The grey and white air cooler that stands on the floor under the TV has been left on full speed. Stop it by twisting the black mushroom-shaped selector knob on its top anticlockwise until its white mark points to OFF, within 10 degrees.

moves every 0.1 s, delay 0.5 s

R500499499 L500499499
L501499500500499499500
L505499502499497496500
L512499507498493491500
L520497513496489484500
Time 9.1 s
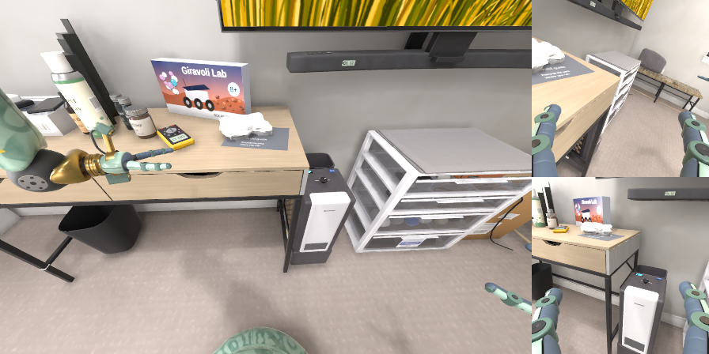C542 R576559273456507589589491545083t500451596i500549597e557531191 L451551321592512537539475412083t500550596i500451597e417484301

L526495519494485477500
L532493525492482470500
L536489529490480463500
L537485532489479456500
L537482534487480449500
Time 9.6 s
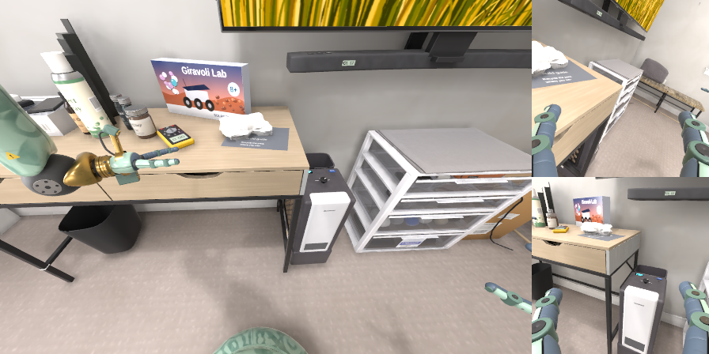C542 R576559273456507589589491545083t500451596i500549597e557531191 L455551324590504544543468415083t500550596i500451597e417486301

L537480535486482442500
L537479533486483436500
L537480530487485432500
L539481525488488428500
L543483520489491426500e566525500
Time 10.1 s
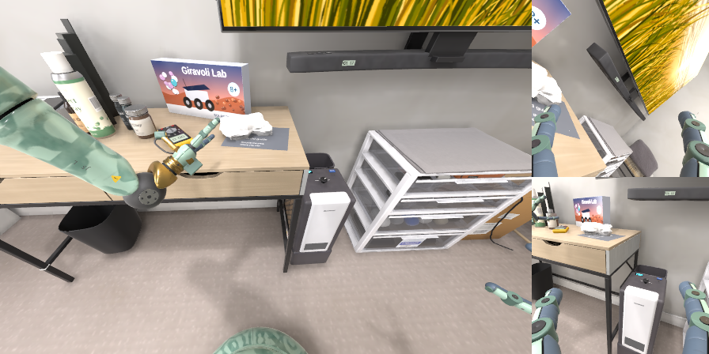C542 R576559273456507589589491545083t500451596i500549597e557531191 L473545340556464574532427440083t500550596i500451597e421502295

L548484515490492426500e570516502
L554484509490493428500e572508500
L560482502490494431500e571500498
L563479496490495435500e568492496
L564476491489496440500e563486494
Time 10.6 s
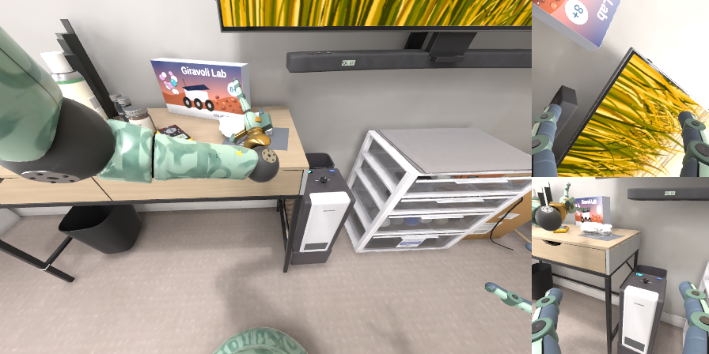C542 R576559273456507589589491545083t500451596i500549597e557531191 L492535357478465591442430459083t500550596i500451597e446525292

L562473487488497446500e556482493
L557471484489498453500e548480493
L550471483489499460500e539480492
L541474483490500468500e531481493
L531478485492501476500
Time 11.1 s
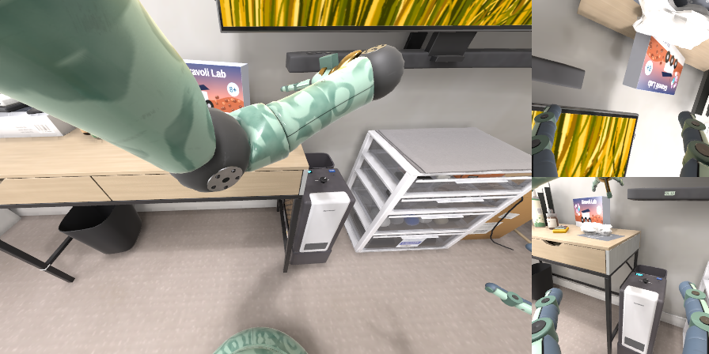C542 R575559273456507589589491545083t500451596i500549597e556531191 L523526360462532587416528453083t500550596i500451597e483528291

L520484489495501484500
L510491495497500492500
L503496498
hold
hold
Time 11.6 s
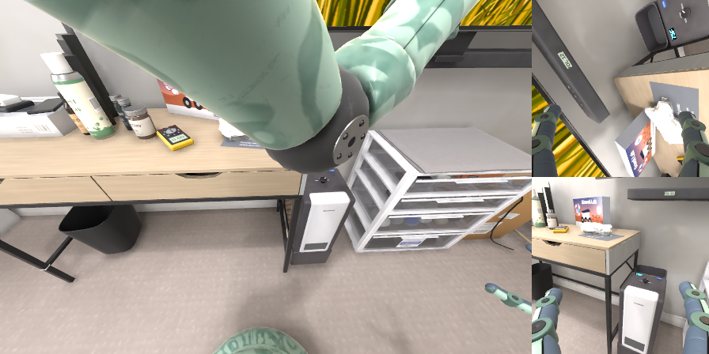C542 R575559273456507589589491545083t500451596i500549597e556531191 L552513351499565576457568441083t500550596i500451597e507518287

hold
hold
L497499500
L496499500
L497499500500500499500
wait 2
R499500500
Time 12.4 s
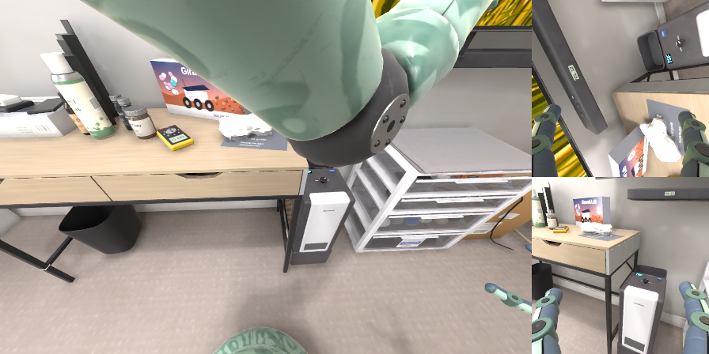C542 R575559273456507589589491545083t500451596i500549597e556531191 L556509349506568573464570438083t500550596i500451597e511515285

R499502500 L498502500
R499504499e498507502 L498505500e501505501
R499508499e497513502 L498509500e502510500
R498511500e497516502 L499511500e503513500
R499514500e498517503 L499514500e503515500
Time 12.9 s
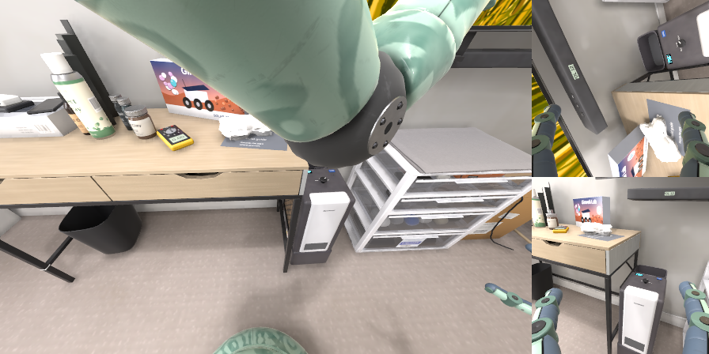C542 R575559273456507589589491545083t500451596i500549597e556531191 L556509349507568573464570438083t500550596i500451597e511515285

R499517500e499520503 L499517499e502518500
R499520500e499522503 L499520499e502521500
R498523500e498523504 L499523500e502523500
R498525500e498523505 L498526500e501524499
R499524500e499522504 L498524499e501523499
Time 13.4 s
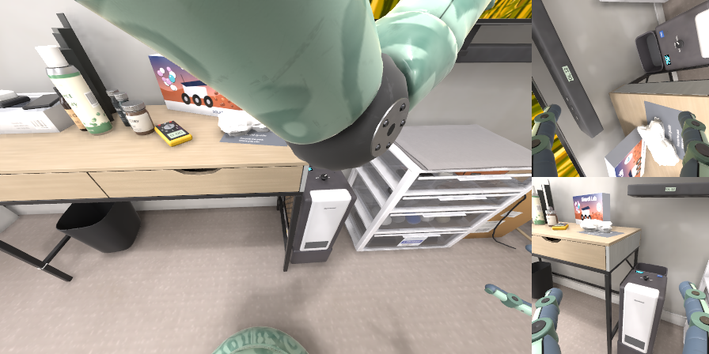C542 R575559273456507589589491545083t500451596i500549597e555531191 L556510349507568573464570438083t500550596i500451597e511515285

R500522499e500522503 L499522499e502522500
R499520499e499522502 L499520500e502521501
R498519500e499522502 L499519500e502521501
R499519500e500521502 L498519500500500500500e502521501
R499518500e501521501 L498519500e503521501
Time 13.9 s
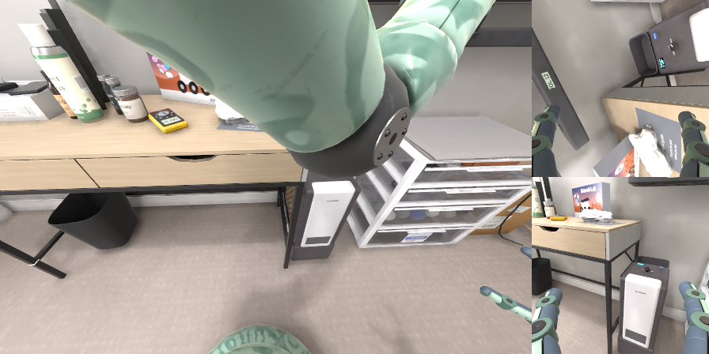C542 R575561273456507589589492545083t500450596i500549597e553531192 L555511348507568573464570438083t500550596i500451597e512516284

R499519500e500521501 L499520500e503521501
R499520500e500521501 L499519500e503521501
R499520500e500522502 L499520500e502521501
R499519500e500521502 L499520499e502522501
R499519500e500521501 L499519499e502521501
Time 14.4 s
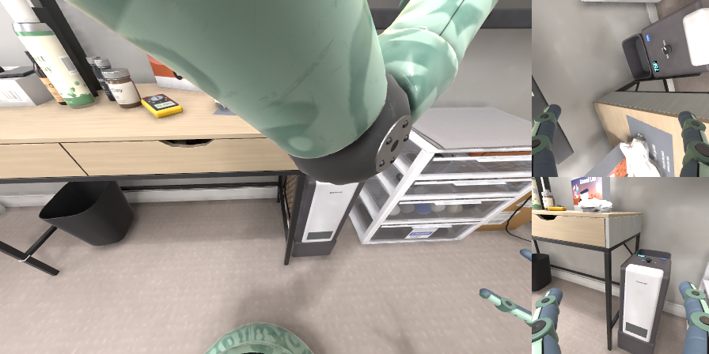C542 R575561272456507589589491545083t500450596i500549597e553532193 L555512348507568573464570438083t500550596i500451597e512517283

R499520499e500521502 L499520500e502521501
R499520499e500521502 L499520500500500500500e502521501
R499519500e500521502 L498520500e503521501
R499519500e501521501 L499519500e503521501
R499519500e501521501 L499519500e503521501
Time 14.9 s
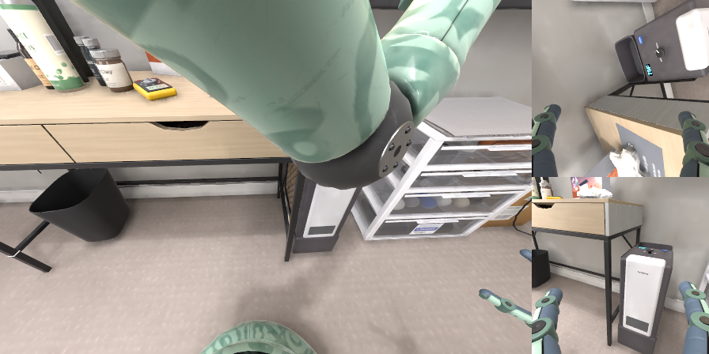C542 R574561272456507589589491545083t500450596i500549597e552532192 L555512348507568573464570438083t500550596i500451597e513518283

R499519500e500521501 L499519500e503521501
R499519500e500521501 L498519500e503522501
R499520500e500522502 L498520499e502522501
R499520499e500521502 L499520499e502522501
R499519500e501520501 L499520500e503521501
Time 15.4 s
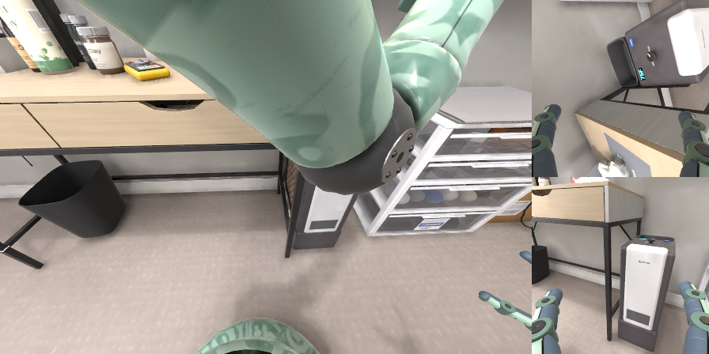C542 R574562271456507589589491545083t500450596i500549597e551533192 L555512348507568573464570438083t500550596i500451597e514519283

R499519500e501520501 L499519500e503521501
R500520500e500521502 L499520500e503522501
R499519500e500521501 L499519499e503522502
R499519500500500501500e500521501 L499519499e503522501
R499520499e500521501 L499520500e503522501
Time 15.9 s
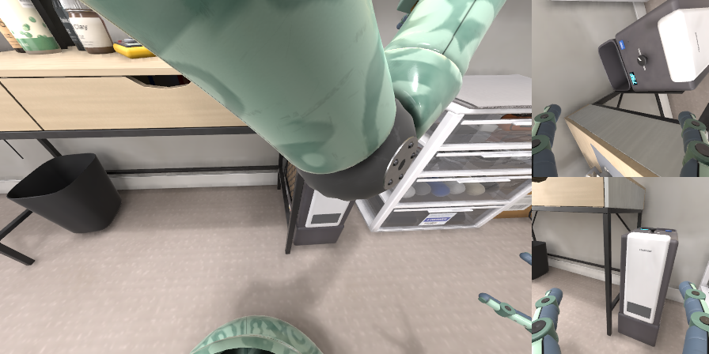C542 R574562271456507589589491545083t500450596i500549597e551533192 L554512347506568573464570438083t500550596i500451597e514520282

R499519500e500521501 L499520500e503522501
R499519500e500521501 L499519500e504522501
R500520500e500521501 L499519500500500500500e504522501
R500520500e500521502 L499520500e503522501
R499519500e500521501 L499520500e503522500
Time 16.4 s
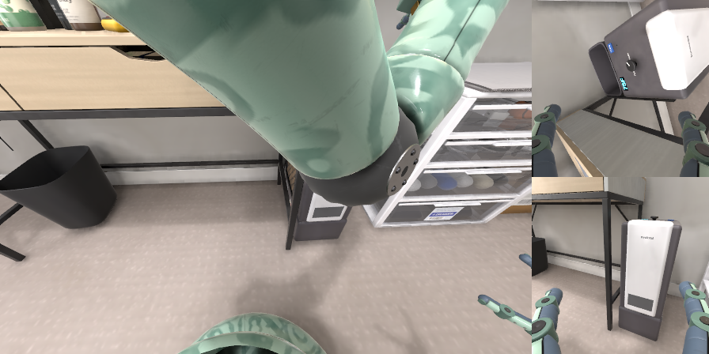C542 R573562271456507589589492545083t500450596i500549597e550533192 L554512347507568573464570438083t500550596i500451597e515521282

R499519500e500521501 L499520500e503522500
R500520500e500521501 L499519499e503522500
R500519500500500499500e500521501 L499518499e504522500
R499518500e500521500 L499518500e504522500
R499517500e500520500 L499517500e505521501
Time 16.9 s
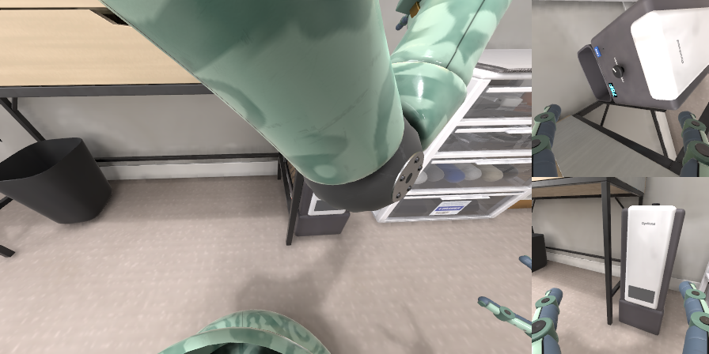C542 R573562270456507589589492545083t500450596i500549597e549534191 L554512346506568573464570438083t500550596i500451597e516523281

R500514500e500520499 L499514500e506520502
R500510500e500516500 L499510500e505516501
R499507500e500510501 L498507500e503510499
R499504500e500505502 L498503499e502505498
hold
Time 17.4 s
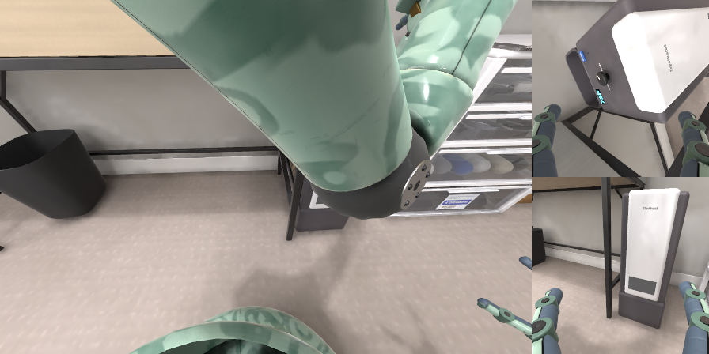C542 R572562270456507589589492545083t500450596i500549597e549534191 L553512346506568573464570438083t500550596i500451597e518524281

hold
hold
L499500502500499500500
L497500509499497500500
L493500520498493499500e507492511
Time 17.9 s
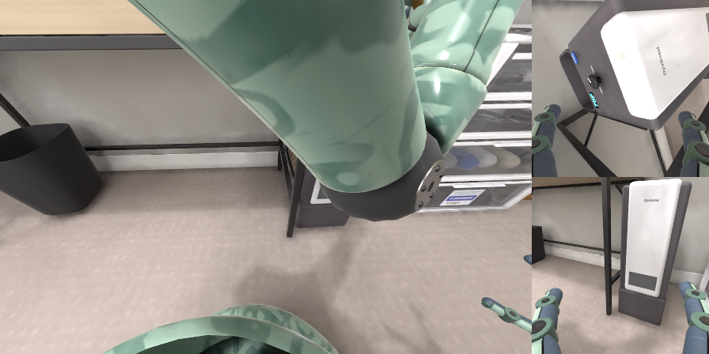C542 R572560270456507589589492545083t500450596i500549597e548535190 L553510345506568573464570438083t500550596i500451597e520525280

L489500531495488499500e511486517
L485500539492484498500e514479525
L483501544490482496500e515473529
L484501543487482494500e516468530
L488502538485484492500e515463530
L494502530483487490500e513460528
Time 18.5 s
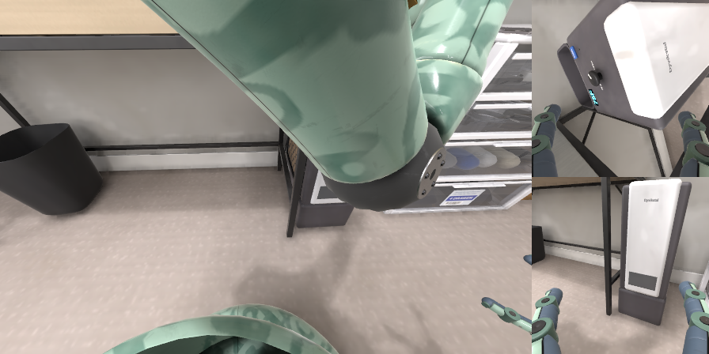C542 R572560270456507589589492545083t500450596i500549597e548536190 L551510350503569572468569435083t500550596i500451597e521524283

L503501521483491488500e510459524
L511499513484494488500e507460520
L516496507486497488500e504464516
L517495502489500490500e502471512
L514495499493501492500e501480508
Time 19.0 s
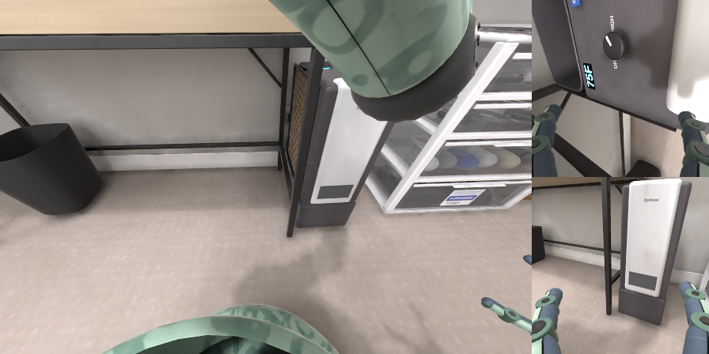C542 R572561270456507589589492545083t500450596i500549597e548536190 L544512371489583554496554416083t500550596i500451597e530508297

L508496498496501496500e500489504
hold
L500499499
hold
L499499499500500499500
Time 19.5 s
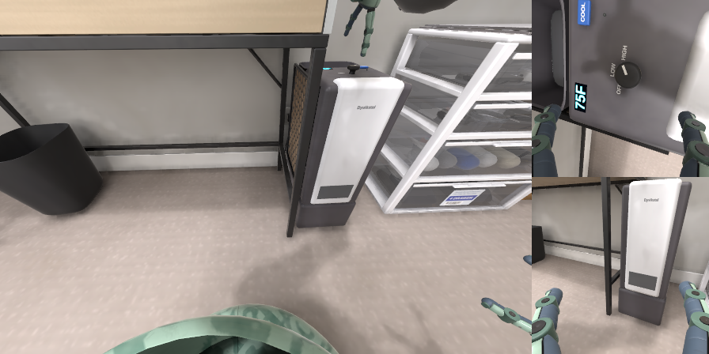C542 R572561270456507589589492545083t500450596i500549597e548536190 L550511378504596528513527405083t500550596i500451597e533488307

L499501500t500495500i500507500
L500509503498500500500t500488500i500512500
L500517505496500500500t500488500i500511500
L500521506496500499500t500490500i500511500
L501521506496500499500t500493500i500511500
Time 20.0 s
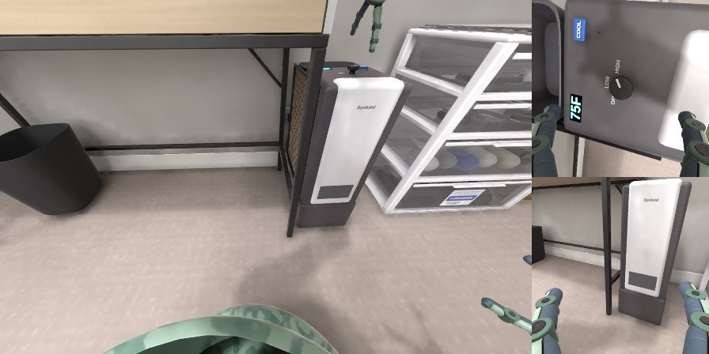C542 R572561270456507589589492545083t500450596i500549597e548536190 L553510377508597525513524404083t500550596i500451597e534486308

L500518505496500500500t500495500i500510500
L500515503496500500500t500495500i500504500
L500512501497500499500t500495500i500504500
L499508499t500493500i500505500
L498504499499500500500t500492500
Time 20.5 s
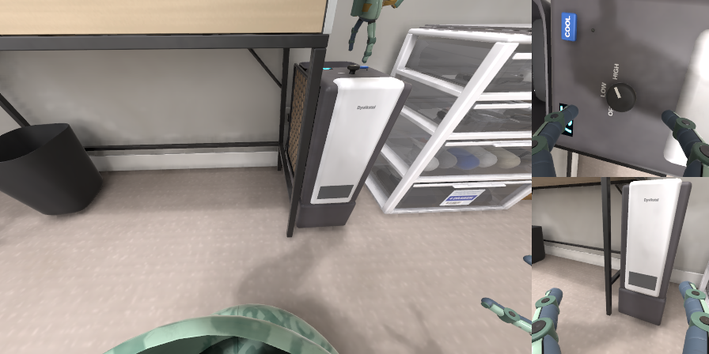C542 R572561270456507589589492545083t500450596i500549597e548536190 L553518380509598519513518403060t500536597i500465597e531486311

L499502499t500497500i500502500
Lt500495499i500513497
Lt500487496i500524492
Lt500486496i500524492
Lt500482493i500528486
